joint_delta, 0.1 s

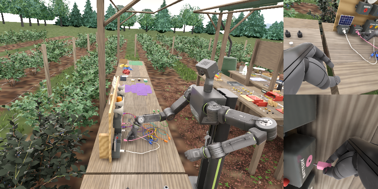R joints 35 5 -26 63 43 -57 138, 653 -13 848, 58 80 -17, -5 -18 -98, 1, tips 11 29 105, 14 49 107, 6 37 53, -9 36 47, -18 35 43. L joints 74 127 -99 126 141 -42 -10, 269 377 1021, -5 -75 -66, -98 -9 18, 12, tips 12 -22 104, 13 -56 105, 5 -37 62, -8 -34 55, -18 -32 50. Torso joints 761. Base. Camera 657 1283 1739, -8 -93 -35, -100 6 5

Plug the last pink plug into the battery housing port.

R501499500498500501499499t504523491i504474488m500500500r500500500l500500500 L500500500500500500500501t500500500i500500500m500500500l500500500 B500500500
